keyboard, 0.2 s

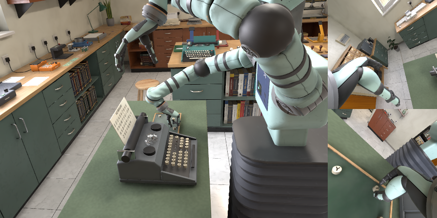R 7 715 1182, 0 100 0, 95 0 -30, 11, tips 13 23 105, 12 56 106, 5 36 62. L -83 202 664, 0 100 0, 92 0 39, 81, tips 13 10 103, 18 -89 104, 3 -90 105. Base. Camera 746, -3 46 89, 100 7 0

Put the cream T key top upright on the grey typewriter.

R> a1 f5
